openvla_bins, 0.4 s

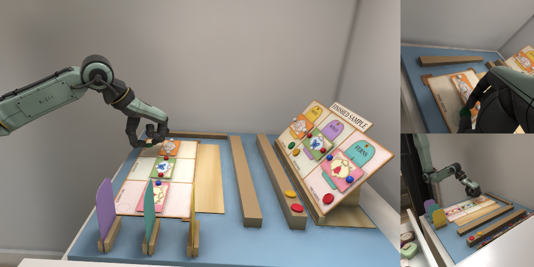R -148 38 795, -1 92 39, 86 -19 47, 8, tips 23 36 129, 24 72 131, 8 54 75, -14 52 67. Camera 378, 4 -93 -37

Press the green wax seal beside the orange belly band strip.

128 143 135 128 128 128 0 128 128 128 128 128 128 128 128 128 128 128 128
